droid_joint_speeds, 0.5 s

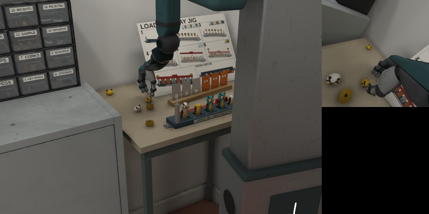R joints -19 87 93 -37 -2, 521 176 45, 1 -2 -100, 93 36 0, 34, tips 15 22 124, 24 71 126, 7 71 125. Torso joints 942. Base. Camera -693 450 551, 88 -23 -42, -27 -96 -2

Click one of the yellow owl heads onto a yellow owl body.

[-0.01, 0.07, -0.06, -0.01, 0.00, 0.65, 0.000, 0.000, 0.000, 0.000, 0.000, 0.000, 0.000, 0.000, 0.000, 0.000, 0.000, 0.000, 0.000]
